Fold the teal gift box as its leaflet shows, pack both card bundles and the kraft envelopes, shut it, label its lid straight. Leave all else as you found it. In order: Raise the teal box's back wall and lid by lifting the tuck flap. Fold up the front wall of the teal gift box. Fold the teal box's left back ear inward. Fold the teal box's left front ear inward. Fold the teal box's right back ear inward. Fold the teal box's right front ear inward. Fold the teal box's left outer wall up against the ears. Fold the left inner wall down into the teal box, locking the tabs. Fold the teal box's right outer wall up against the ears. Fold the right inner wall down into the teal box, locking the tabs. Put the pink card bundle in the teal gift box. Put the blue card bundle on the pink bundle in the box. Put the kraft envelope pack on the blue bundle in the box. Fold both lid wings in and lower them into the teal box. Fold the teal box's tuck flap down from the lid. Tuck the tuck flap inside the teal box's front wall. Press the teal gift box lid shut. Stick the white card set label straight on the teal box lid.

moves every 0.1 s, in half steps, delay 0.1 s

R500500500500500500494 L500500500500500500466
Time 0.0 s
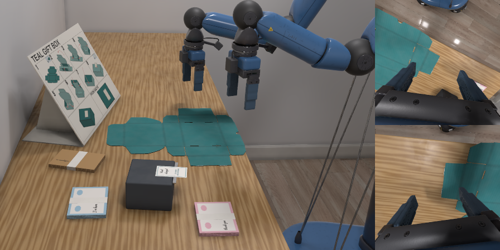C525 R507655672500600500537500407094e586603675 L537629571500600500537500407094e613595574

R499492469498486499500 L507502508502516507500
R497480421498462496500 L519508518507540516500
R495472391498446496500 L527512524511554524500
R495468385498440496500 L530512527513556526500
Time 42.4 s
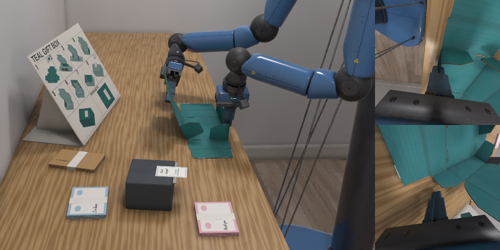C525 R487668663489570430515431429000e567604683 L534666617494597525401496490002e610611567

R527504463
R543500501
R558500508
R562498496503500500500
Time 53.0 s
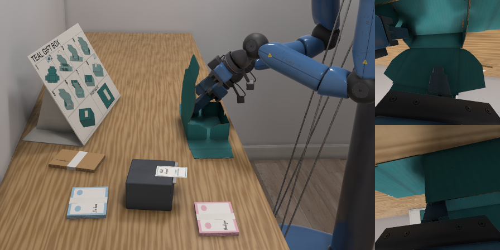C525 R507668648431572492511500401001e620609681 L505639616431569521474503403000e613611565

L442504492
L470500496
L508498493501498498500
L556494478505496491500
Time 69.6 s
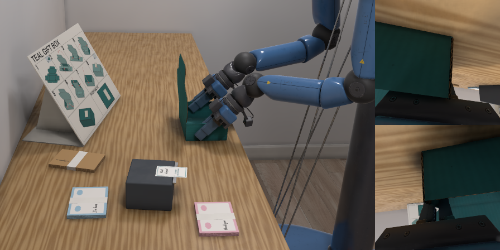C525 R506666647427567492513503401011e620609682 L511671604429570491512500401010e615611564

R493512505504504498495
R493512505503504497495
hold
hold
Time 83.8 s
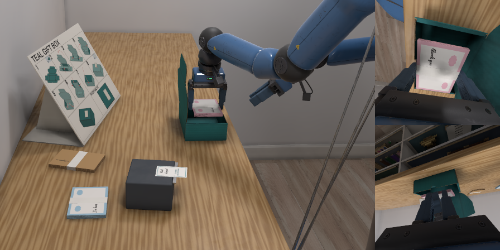C525 R553647620428568511488503401021e672590629 L516659627498599516401500487088e566594553

L493566499
L500550500
L500530500
L501518498
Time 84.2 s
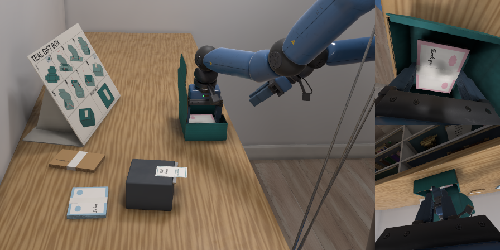C525 R553647620428568511488503401021e672590629 L515672627498599517401500487088e563591556

L501512498500500500510
L500506500
hold
hold
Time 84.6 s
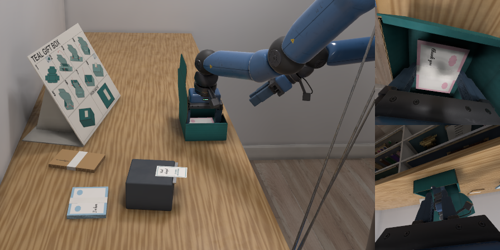C525 R553647620428568511488503401021e672590629 L515673626498599517401500487090e562591556

hold
hold
hold
hold
L503450500
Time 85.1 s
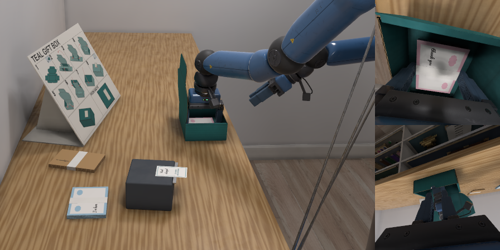C525 R553647620428568511488503401021e672590629 L515673626498599517401500487094e562591556

L507400501
L526386506503502500500
L544390509506506499500
L544390509512510502500
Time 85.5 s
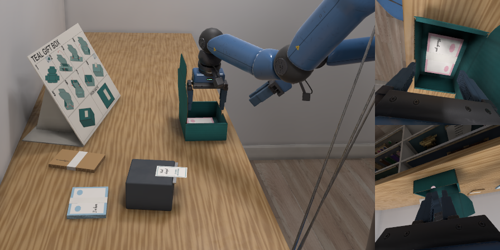C525 R553647620428568511488503401021e672590629 L520651628498598519401500489094e568596551

L533386506516514503500
L521386493517516504500
L509388476518518507500
L491398454515518507500
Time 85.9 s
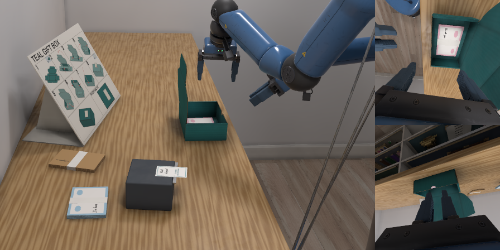C525 R553647620428568511488503401021e672590629 L525626626497595532400496500094e571599547

L472410436511518509500
L449434423505514509500
L431456417502510510500
L420476418499506507500
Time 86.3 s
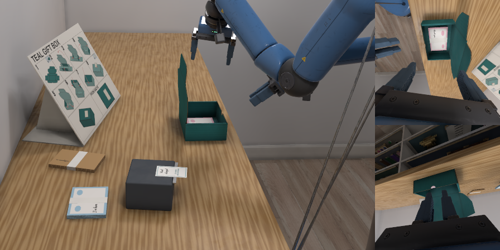C525 R553647620428568511488503401021e672590629 L514611610494592538401489511094e566600541

L414490418496502505500
L414500418
L414506416496498502500
L417508415496496502500
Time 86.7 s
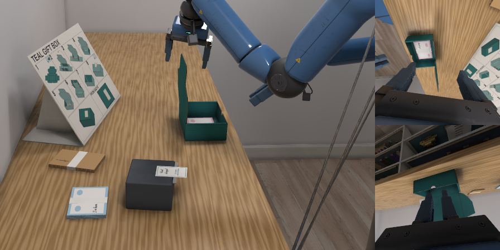C525 R553647620428568511488503401021e672590629 L495611592492593536402487511094e558598535

L420510415496494502500
L422512412496494502500
L423512410496494502500
L426514407497494500500
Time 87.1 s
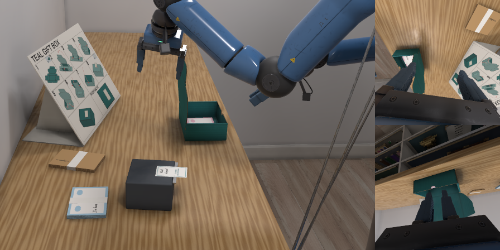C525 R553647620428568511488503401021e672590629 L480613576490594534401486508094e552596530

L430514405498492499500
L434514403498492499500
L438510402499492502500
L442510400499492502500
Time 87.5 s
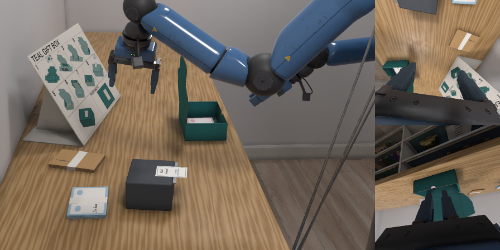C525 R553647620428568511488503401021e672590629 L463616552489594532401487503094e542592520

L445508397500490500500
L449506395502490501500
L453504393502490501500
L459500398500490503500
